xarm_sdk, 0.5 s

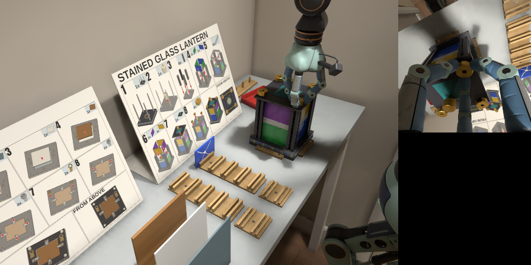R 290 8 962, 0 -1 -100, 88 47 0, 20, tips 0 -18 146, 16 9 146, -16 10 146. Base. Camera 158 774 1396, 39 -71 -58, -89 -46 -3
arm.set_servo_cartesian([289.9, 7.7, 962.4, -179.7, 0.2, 117.8])
arm.set_gripper_position(122)
arm.move_thumb(0.0, -18.2, 145.9)
arm.move_index(15.6, 8.6, 145.9)
arm.move_middle(-15.8, 9.7, 146.4)
base.move(0.0, 0.0, 0.0)

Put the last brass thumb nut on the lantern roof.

arm.set_servo_cartesian([290.2, 7.8, 962.4, -180.2, 0.2, 54.3])
arm.set_gripper_position(34)
arm.move_thumb(0.0, -4.9, 139.2)
arm.move_index(-0.1, -0.9, 136.9)
arm.move_middle(0.1, -1.6, 137.3)
base.move(0.0, 0.1, 0.0)
